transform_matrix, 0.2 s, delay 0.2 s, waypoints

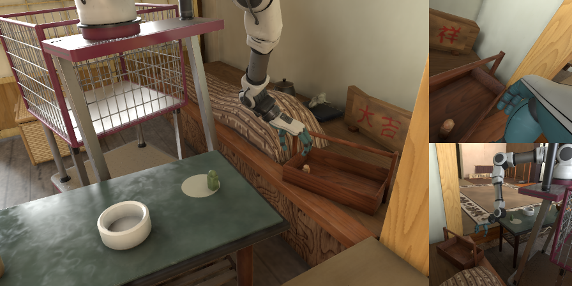R 655 283 461, 9 14 -99, 95 30 13, 55, tips 15 12 124, 21 82 125, 4 82 125, -12 82 122. Camera 1154 -532 1002, -65 59 -48, 69 72 -6
matrix: -0.310 0.946 0.092 0.655 0.945 0.296 0.142 0.283 0.108 0.131 -0.986 0.461; gripper: 0.055; thumb: 0.015 0.012 0.124; index: 0.021 0.082 0.125; middle: 0.004 0.082 0.125; ring: -0.012 0.082 0.122

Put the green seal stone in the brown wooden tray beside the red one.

matrix: -0.340 0.935 0.104 0.651 0.936 0.326 0.132 0.242 0.089 0.142 -0.986 0.479; index: 0.021 0.081 0.125
